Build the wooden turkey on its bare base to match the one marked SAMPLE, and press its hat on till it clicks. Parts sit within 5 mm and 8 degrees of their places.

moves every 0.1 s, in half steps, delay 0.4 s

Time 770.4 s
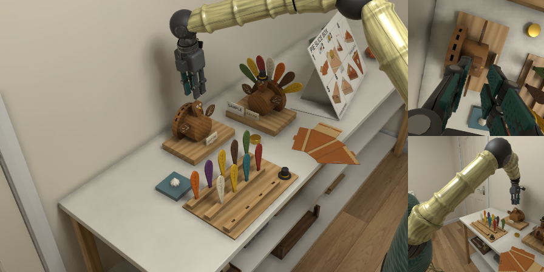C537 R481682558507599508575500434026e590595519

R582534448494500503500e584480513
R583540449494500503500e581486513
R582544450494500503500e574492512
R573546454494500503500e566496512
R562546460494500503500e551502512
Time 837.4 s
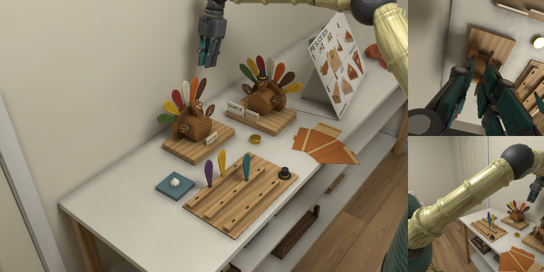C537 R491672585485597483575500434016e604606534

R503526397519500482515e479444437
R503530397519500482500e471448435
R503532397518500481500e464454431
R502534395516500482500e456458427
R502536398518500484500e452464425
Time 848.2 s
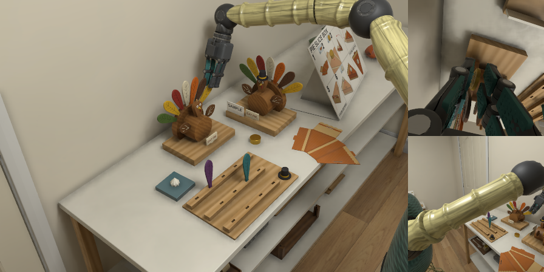C537 R494694594473591468576500435016e607621544

R561500423508500491500
R561516412510500490500
R558526406510500490500e571452479
R555532406508500491500e563460479
R553536408508500491533e552462477
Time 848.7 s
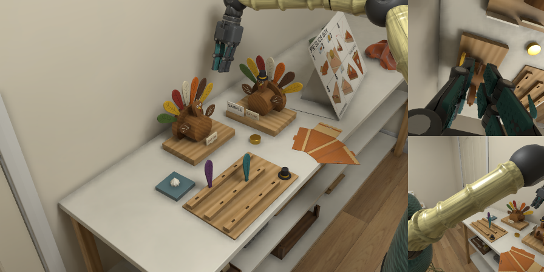C537 R505682589476593473575500434016e623609541

R551538408508498491500e540462472
R548538408508498491500e530462471
R548540408508500491500e523462469
R546542409508500491500e516462468
R546546409508500491500e507462466
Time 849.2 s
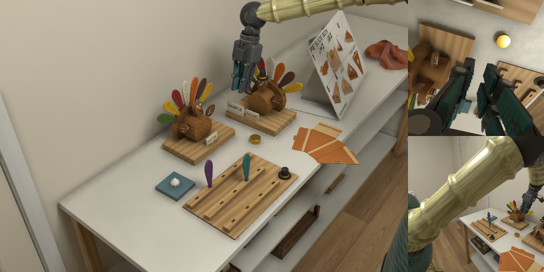C537 R521691564483597481575500434028e639597534

R546546409508500491500e499460463
R546546406507500493500e490460461
R546546409507500493500e482460458
R545550414508500491500e469460457
R541550418508500491500e459464456
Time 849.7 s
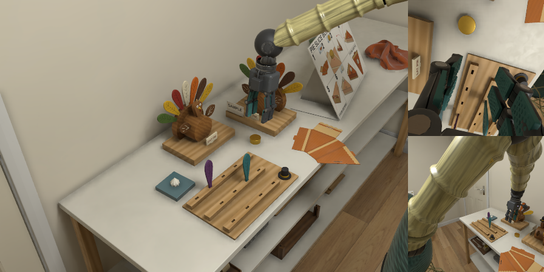C537 R534703540490599490575500434049e643586525

R534548428507500493500e453470459
R529542445503500494500e455478466
R517534467501500496500e463488481
R507524484e477498495
R503512494e490502502
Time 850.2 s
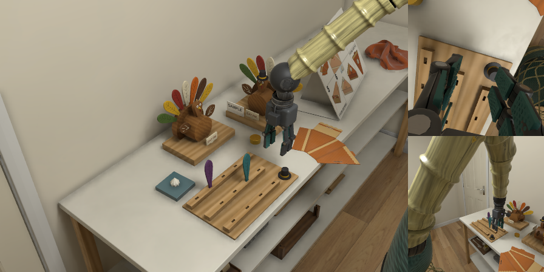C537 R546716517498600498575500434049e634576513

Re499502501
hold
hold
R499510501
R499522501
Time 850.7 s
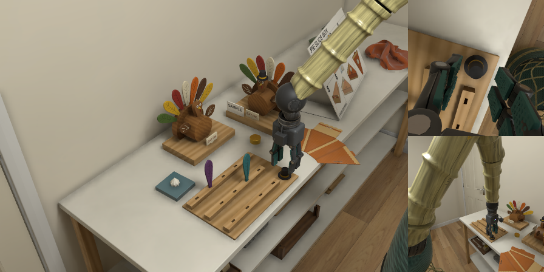C537 R549723510500600499575499434049e628574510

R499534501e471510508
R500538500e468512508
R500530500e473510505
R500520500e483506503
Re492502500
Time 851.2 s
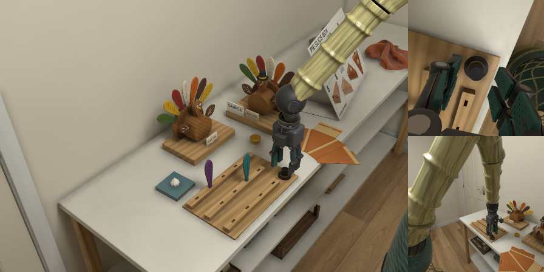C537 R549726511500600499575499434049e624575511

hold
hold
R500500497500500500489
hold
R500500500
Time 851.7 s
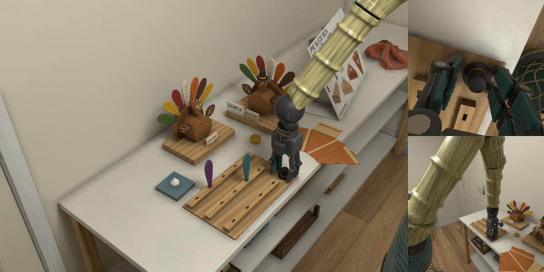C537 R549732511500600499575499434049e620577512

hold
R500500500501500501462
hold
hold
hold
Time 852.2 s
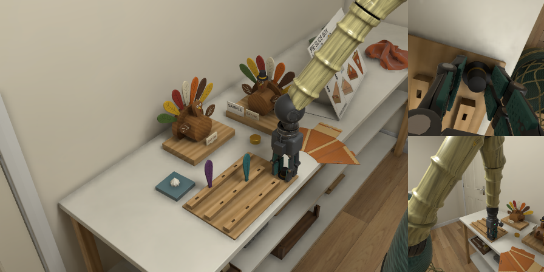C537 R549732511500600499575499434038e620577512

hold
hold
R499480499e521498504
R496460502
R486436512
R471422519e547494500
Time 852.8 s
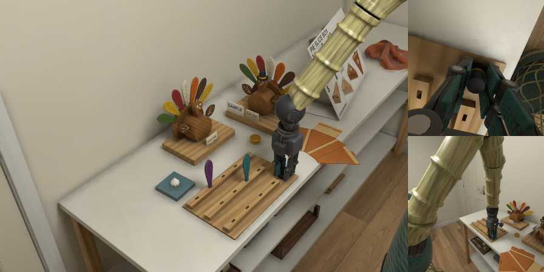C537 R549732511499600499575500434022e619576511

R454418531e537500507
R445420542e519504506
R435426546e500508508
R431432548e486510509
R427436552e472510509
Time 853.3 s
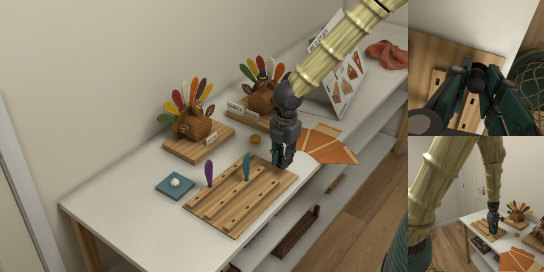C537 R544717514499600500575500434022e631574511

R425442554500500500500e464512510
R424446555e456514509
R423450556e451518509
R419454558e444520510
R417460559e438524511
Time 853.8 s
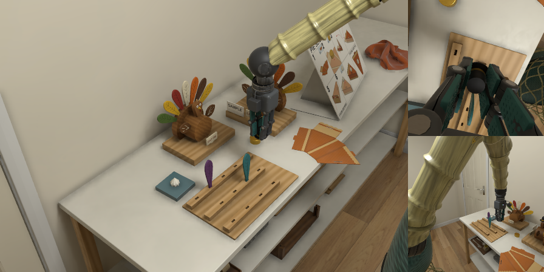C537 R526698527500600499575500434022e627577514

R417464559501502501500e434528509
R416468561e430532508
R413478561e421538508
R414488560e418542509
R425504554e425546510
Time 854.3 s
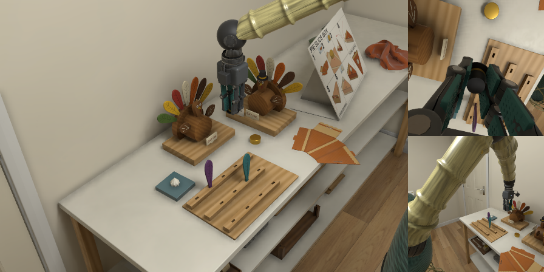C537 R505686542500600499575499434022e611583516

R441516543e438542508
R466524525e461530507
R486526509e483516506
R499516501e494506503
Re499500501
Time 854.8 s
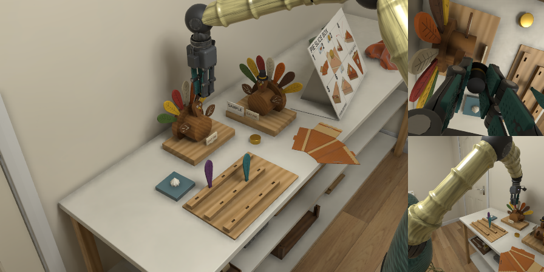C537 R484683558500600498575499433022e592594519

hold
hold
R501504499501502499500
R500506500
R499506499
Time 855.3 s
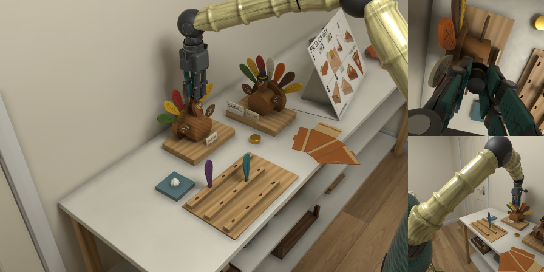C537 R480687560499600499575500433022e589596520

R499506499
R500506497
R500504497
R500504500
R500504500
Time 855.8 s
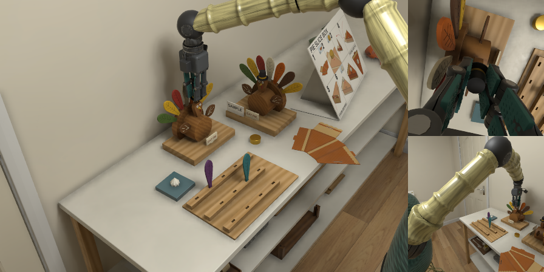C537 R480688560500600500574500433022e589597519

R500506500
R500506497
R500504497
hold
hold
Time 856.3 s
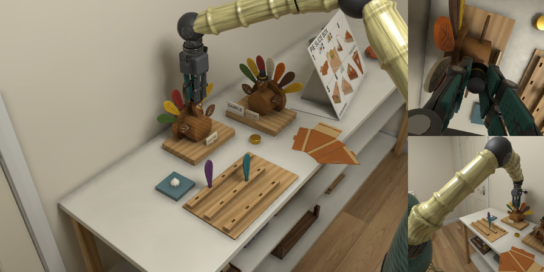C537 R480690560500600500574500433022e588597520

hold
R500504500
R500508500
R501510499
R501508499
R501510499
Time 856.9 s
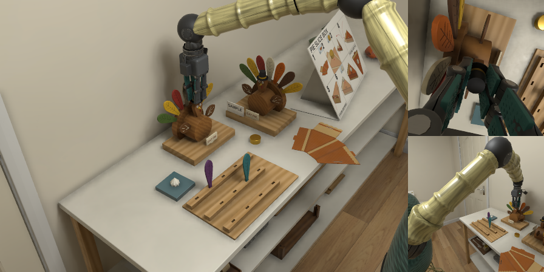C537 R480691560500600500574500433022e588597520

R500512500
hold
R500512500499500499500
hold
hold
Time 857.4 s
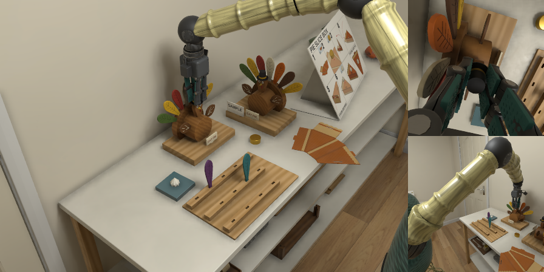C537 R480692560500600500574500433022e588597520

R500506500
R500504500500500500512
R500502500
R501500499
hold
R500498500
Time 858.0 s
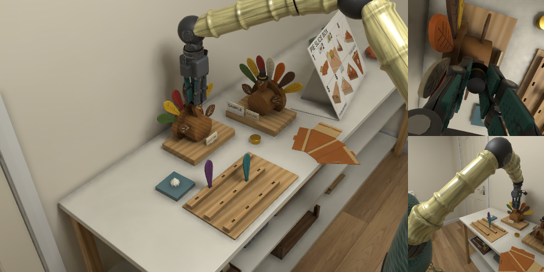C537 R480692560500600499574500433023e588598520

R500482500e503500503
R499460499e507494498
R501428499e510482490
R501408499e509476484
R501406499e508476483
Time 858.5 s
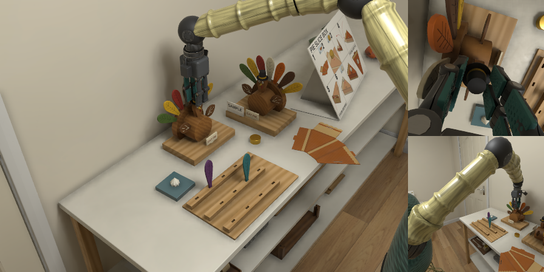C537 R480692560500600499574500433034e589597520

R500420500e504482487
R500442500
R500464500
R499482499
R499494499
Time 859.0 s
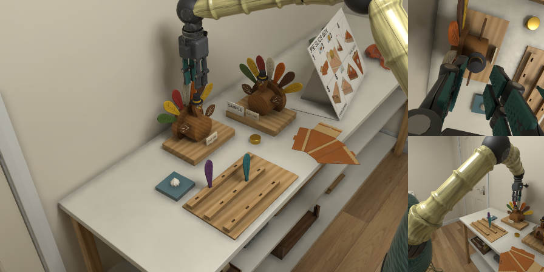C537 R481672560499600499574500433034e591592516

hold
hold
hold
hold
hold
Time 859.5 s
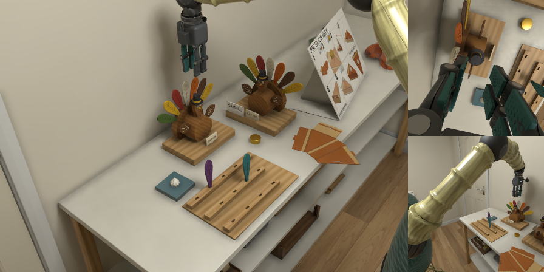C537 R480665560500600499574500433034e591591515

hold
hold
hold
hold
hold
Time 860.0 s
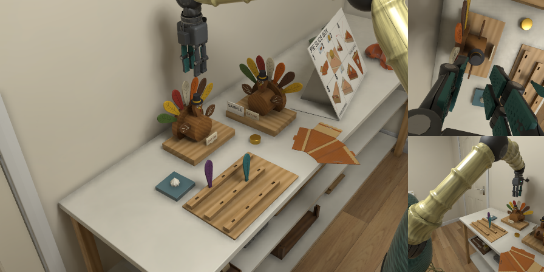C537 R480665560500600499574500433034e591591515

hold
hold
hold
hold
hold
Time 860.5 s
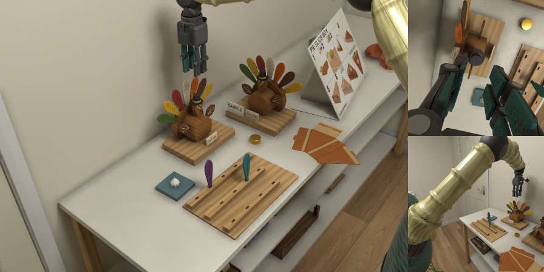C537 R480665560500600499574500433034e591591515

done
